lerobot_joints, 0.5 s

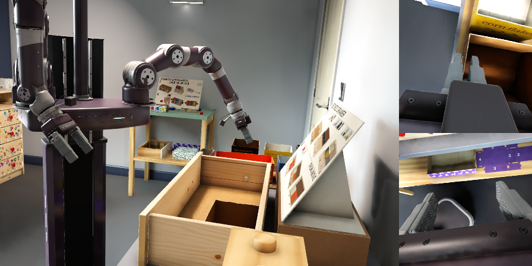R joints 12 -2 55 134 125 44 -8, 295 -108 191, 42 49 -77, 75 -66 0, 94. L joints 96 60 17 63 47 30 -89, 80 765 106, 33 34 -88, 72 -70 0, 14. Torso joints 763. Base. Camera 1354 -415 498, -80 56 -21, 56 83 6
{"right_j1.pos": 11.7, "right_j2.pos": -2.4, "right_j3.pos": 54.5, "right_j4.pos": 134.3, "right_j5.pos": 125.4, "right_j6.pos": 43.6, "right_j7.pos": -8.1, "right_grip.pos": 100, "left_j1.pos": 96.1, "left_j2.pos": 60.1, "left_j3.pos": 16.6, "left_j4.pos": 62.9, "left_j5.pos": 46.7, "left_j6.pos": 29.8, "left_j7.pos": -89.2, "left_grip.pos": 15, "t1.pos": 763.0, "forward.pos": 0.0, "left.pos": 0.0, "turn_left.pos": 0.0}

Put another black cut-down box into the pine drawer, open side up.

{"right_j1.pos": 11.7, "right_j2.pos": -2.4, "right_j3.pos": 54.5, "right_j4.pos": 134.3, "right_j5.pos": 125.4, "right_j6.pos": 43.6, "right_j7.pos": -8.1, "right_grip.pos": 100, "left_j1.pos": 96.1, "left_j2.pos": 60.1, "left_j3.pos": 16.5, "left_j4.pos": 63.0, "left_j5.pos": 46.5, "left_j6.pos": 29.9, "left_j7.pos": -89.0, "left_grip.pos": 0, "t1.pos": 763.0, "forward.pos": -0.1, "left.pos": 0.0, "turn_left.pos": 0.0}
